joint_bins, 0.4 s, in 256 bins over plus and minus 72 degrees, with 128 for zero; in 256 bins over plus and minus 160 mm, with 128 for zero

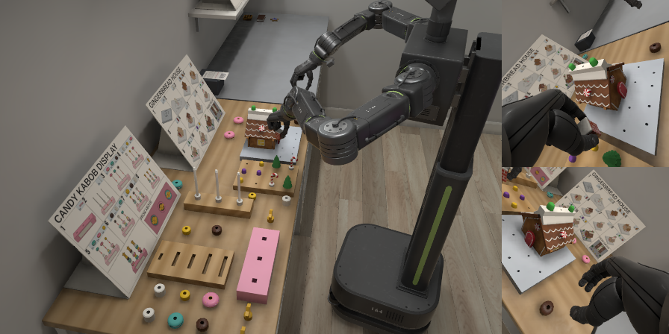R joints 89 51 -99 119 56 -55 52, 499 -117 162, 0 0 -100, 88 47 0, 30, tips 13 18 104, 20 60 105, 6 61 105, -8 34 55, -18 33 50. L joints 74 68 -87 126 53 -55 44, 468 204 146, -1 0 -100, -92 39 1, 7, tips 13 -25 104, 13 -52 105, 5 -38 53, -8 -34 48, -18 -34 44. Torso joints 738. Base. Camera 37 1373 969, 33 -71 -62, -91 -41 -1

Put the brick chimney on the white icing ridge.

128 128 128 128 129 128 128 94 128 128 128 128 128 128 128 128 128 128 128 128 128 128 128 141 100 131 89 186 125 46 0 128 128 128 128 128 128 128 128 128 128 127 127 128 127 127 126 128 128 128
